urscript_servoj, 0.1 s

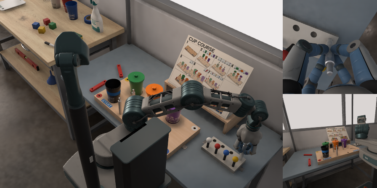R joints 90 48 54 55 1 70 64, -327 -508 65, 0 0 -100, -92 39 0, 13, tips 0 -16 156, 15 0 156, 0 16 156, -16 0 157. Torso joints 593. Base. Camera -644 438 1226, 55 -49 -68, -67 -74 0
servoj([1.5777, 0.8358, 0.9502, 0.9635, 0.0110, 1.2300, 1.1187])
rq_move(235)
set_thumb([0.000, -0.016, 0.156])
set_index([0.015, 0.000, 0.156])
set_middle([0.000, 0.016, 0.156])
set_ring([-0.016, 0.000, 0.157])
set_torso([0.593])
set_base([0.000, 0.000, 0.0000])

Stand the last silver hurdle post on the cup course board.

servoj([1.5775, 0.8360, 0.9493, 0.9635, 0.0107, 1.2306, 1.1189])
rq_move(255)
set_thumb([0.000, -0.005, 0.151])
set_index([-0.004, 0.000, 0.146])
set_middle([0.000, -0.002, 0.146])
set_ring([0.004, 0.000, 0.146])
